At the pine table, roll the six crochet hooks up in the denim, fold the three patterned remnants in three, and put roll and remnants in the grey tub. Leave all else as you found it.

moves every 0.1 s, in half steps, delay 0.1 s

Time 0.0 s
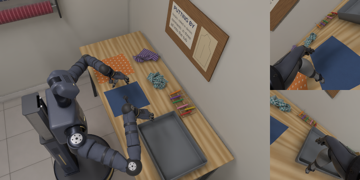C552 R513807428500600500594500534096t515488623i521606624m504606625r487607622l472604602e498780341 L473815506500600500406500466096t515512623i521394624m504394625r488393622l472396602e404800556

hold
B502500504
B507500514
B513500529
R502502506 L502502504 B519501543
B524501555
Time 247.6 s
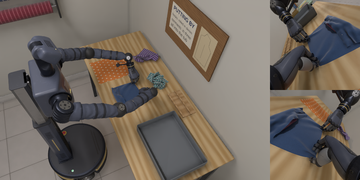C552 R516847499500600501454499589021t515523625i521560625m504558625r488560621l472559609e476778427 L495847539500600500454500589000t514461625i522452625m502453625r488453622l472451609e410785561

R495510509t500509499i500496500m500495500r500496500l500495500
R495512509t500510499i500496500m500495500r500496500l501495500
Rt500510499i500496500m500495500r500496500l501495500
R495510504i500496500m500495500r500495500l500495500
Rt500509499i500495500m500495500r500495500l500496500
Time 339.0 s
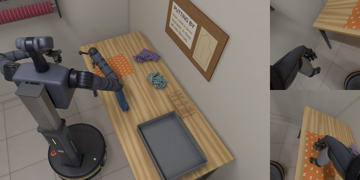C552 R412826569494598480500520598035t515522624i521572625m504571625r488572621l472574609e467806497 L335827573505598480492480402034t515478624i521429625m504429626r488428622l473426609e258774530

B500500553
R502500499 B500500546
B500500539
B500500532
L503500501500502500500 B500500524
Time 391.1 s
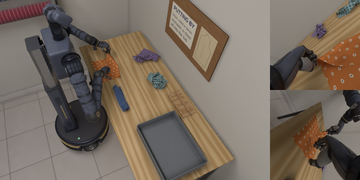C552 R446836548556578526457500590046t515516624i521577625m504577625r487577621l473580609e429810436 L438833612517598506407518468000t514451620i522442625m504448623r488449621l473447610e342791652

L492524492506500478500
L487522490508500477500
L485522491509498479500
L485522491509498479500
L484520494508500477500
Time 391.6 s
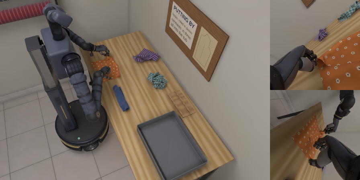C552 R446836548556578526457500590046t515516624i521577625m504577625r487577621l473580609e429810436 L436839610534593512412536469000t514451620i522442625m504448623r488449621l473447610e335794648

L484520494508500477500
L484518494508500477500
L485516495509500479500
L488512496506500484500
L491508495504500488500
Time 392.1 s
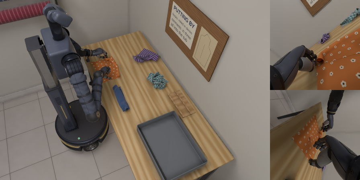C552 R446836548556578526457500590046t515516624i521577625m504577625r487577621l473580609e429810436 L432843609552583519422556472000t514451620i522442625m504448623r488449621l473447610e327797642

hold
L498502501501500497500
hold
L500500500
hold
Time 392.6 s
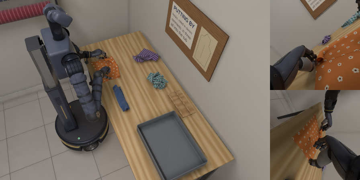C552 R446836548556578526457500590046t515516624i521577625m504577625r487577621l473580609e429810436 L431844608557579520425561473000t514451620i522442625m504448623r488449621l473447610e325797641

Rt500505500i500497500m500496500r500496500l500495500
R500498504502506504500i500496500m500495500r500495500
R499498509503514507500i500496500
R499500513503522512500t500504500i500499500m500499500
R500500515502526514500t501510498i500496499m500498499
R501498517504530516500t500502500i500499500m500499500
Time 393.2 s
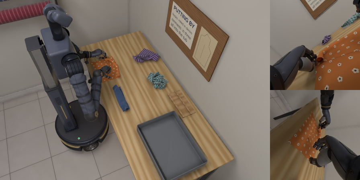C552 R446836550554582521469496595036t515522624i521573625m504573625r487573621l473575609e426813440 L431844608557579520425561473000t514451620i522442625m504448623r488449621l473447610e325797641

R499498518504530516500t500497500
R498498516504530516500t499495501
R498498516504530516500m500501500
R496500517502530516500
R496500517502530516500
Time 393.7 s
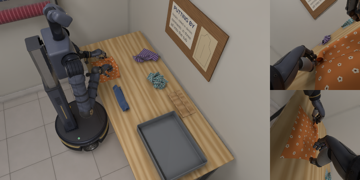C552 R445836554545589510498489599036t515522624i521572625m504572625r487573621l473575609e414822451 L431844608557579520425561473000t514451620i522442625m504448623r488449621l473447610e325797641

R498500516504530516500
R498500516504530516500
R497498514504530516500
R497500514504530516500e474508541
R495502515504530514500e493506535
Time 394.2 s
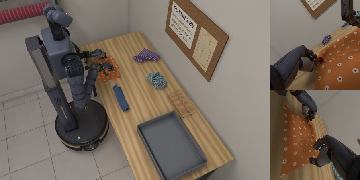C552 R444836558533595503528488595036t515521625i521572625m504573625r487573621l473575609e403826464 L431844608557579520425561473000t514451620i522442625m504448623r488449621l473447610e325797641

R495500515504530514500e503506533
R494502516504530516500e504504531
R492504516505530517500e503504529
R489508515502530516500e501504528
R486510514502528516500e502502525
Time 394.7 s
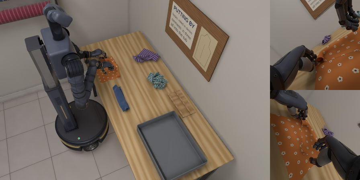C552 R441838562517599499558491581036t515521625i521572625m504573625r487573621l473575609e402828474 L431844608557579520425561473000t514451620i522442625m504448623r488449621l473447610e325797641

R488510512504528516500e502502521
R489512509504530516500e504502520
R493512505504530516500e503502518
R495512504504528516500e494500518
R497514503502518510500e499500507
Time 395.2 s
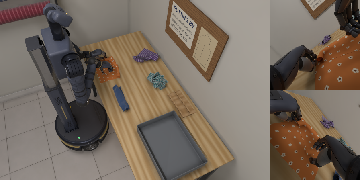C552 R438841565503600500577498564036t515521625i521572625m504573625r487573621l473575609e403828478 L431844608557579520425561473000t514451620i522442625m504448623r488449621l473447610e325797641

R498516501e511500495
R502518499e519500488
R502518499e518498486
R500516500e511498489
R500512500
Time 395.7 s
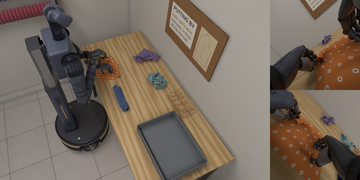C552 R438845565500600500580500560036t515521625i521572625m504573625r487573621l473575609e405828477 L431844608557579520425561473000t514451620i522442625m504448623r488449621l473447610e325797641

R500506500
hold
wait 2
R500500500502500499500
R498502501503500497500t500502500i500498500m500498500r500498500l500498500
Rt500506499i500499500m500499500r500495500l500495500
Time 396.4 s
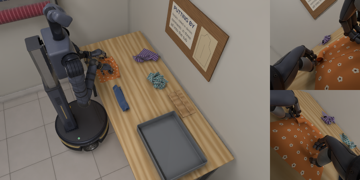C552 R438846565500600501580499560036t515521625i521572625m504573625r487573621l473575609e406828476 L431844608557579520425561473000t514451620i522442625m504448623r488449621l473447610e325797641

R502500499t500501500i500498500m500498500r500499500l500498500
Rt500505499r500496500l500496500
Rt500498500r500502500l500501500
Rt500500501i500498500m500498500r500499500l500499500
Rt500505499i500498500r500497500l500497500
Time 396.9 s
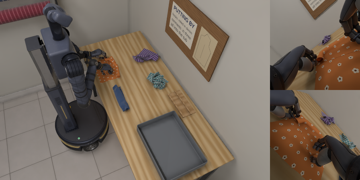C552 R438846565502600501580498560030t515525624i521570625m504570625r487569621l472571609e405828475 L431844608557579520425561473000t514451620i522442625m504448623r488449621l473447610e325797641

R501500502t501515497i500494499m500496499
Rt502518495i499492498m500495499r500496500l500496500
Rt501509498i500495499r500497500l500497500
Rt499490503i500502502m500500501r500501500l500501500
Ri500504502m500501501
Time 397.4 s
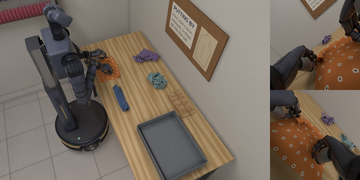C552 R439847565502600501580498560008t516540621i521562624m504565624r488564621l472566609e406828475 L431844608557579520425561473000t514451620i522442625m504448623r488449621l473447610e325797641

R503500501t499492503i500500501m500498501r500499500l500499500
Rt500503500m500499500r500495500l500495500
Rt501511497i500495498m500498499r500494500l500494500
Rt501512497i500494499m500497499r500495500l500495500
Rt501509497i500495499
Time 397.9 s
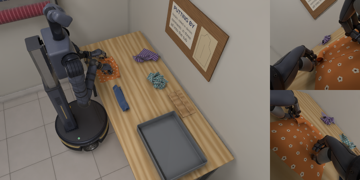C552 R439847565502600501580498560011t516537623i521561624m504564625r487560621l472562609e406828476 L431844608557579520425561473000t514451620i522442625m504448623r488449621l473447610e325797641

Rt501511496i500494498m500496499
Rt499494503i500500501m500497501
Rt500500501i500499500m500499500r500499500l500499500
Rt501513494i499491497m500496498r500498500l500498500
Rt502522490i499487495m500494497r500496500l500496500
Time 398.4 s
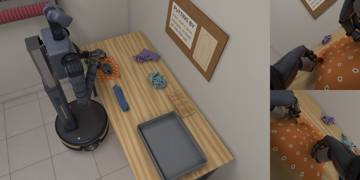C552 R439847565502600501580498560001t516542622i521557624m504559624r487558621l472560609e406828476 L431844608557579520425561473000t514451620i522442625m504448623r488449621l473447610e325797641

Rt502519491
Rt504520490i500486495m500495499
Rt504521489i499485494m500495498
Rt504522488i499484493m500494498r500499500l501499500
Ri499483493m501494498r500498500
Rt504522488
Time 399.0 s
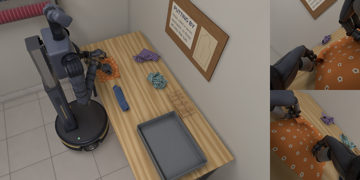C552 R439847565502600501580498560000t515547621i521556624m504556624r487554621l472556609e406828476 L431844608557579520425561473000t514451620i522442625m504448623r488449621l473447610e325797641

Rm501494497l500499500
Rt503523487m500493497r500499500
Rl500499500
Ri496484493l500499500
hold
R500498500i497483493
R503494497500502500500 L500496500501500502500
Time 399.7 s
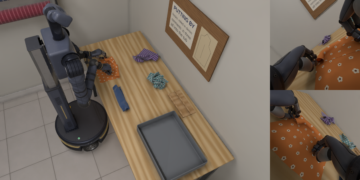C552 R439847565502600501580498560000t514549620i521555625m504555624r487552621l473554609e406828476 L431844608557579520425561473000t514451620i522442625m504448623r488449621l473447610e325797641

R510490494r500499500 L501494502499500503500
R517486489501504497500m501493497l500499500e525498492 L503490503498500505500
R522482486501504497500t505523488e543496489 L506488504497500508500
R525480487501504497500e537498491 L506486504497500508500
R524480490502504499500t505523487i499482492 L507486506497500508500
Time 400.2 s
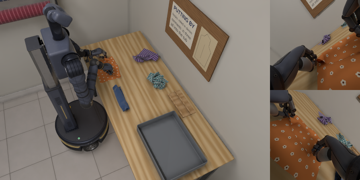C552 R444842563504600502582496558000t515549621i521556625m504555624r487551621l472553609e412828474 L432842609553583519422556472000t514451620i522442625m504448623r488449621l473447610e326796643

R524480490502504499500m501492496 L507484506497500508500
R525480492503504497500r500499500 L507484506497500508500
R529478492502506495500i492487494l500499500 L509482505498498510500
R532478493502506495500 L511480506498498510500
R535478496503504497500e533494501 L514476507498498510500
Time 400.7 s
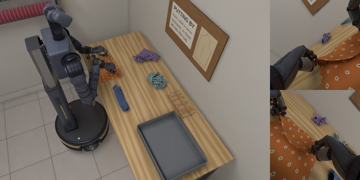C552 R450837561506600504584493554000t515552620i527552624m504555624r487550621l472552609e415827474 L434838610546587517418549470000t514451620i522442625m504448623r488449621l473447610e329794645

R535478496503504497500i494486493e538494502 L513476510498496510500
R535478496502506495500i494485493e528496505 L514476507495498509500
R533478497502506495500e518496508 L514478507495498509500
R530480498503504497500t505519489 L512478508498498510500
R523484499503504497500i499483492 L510482504498498510500
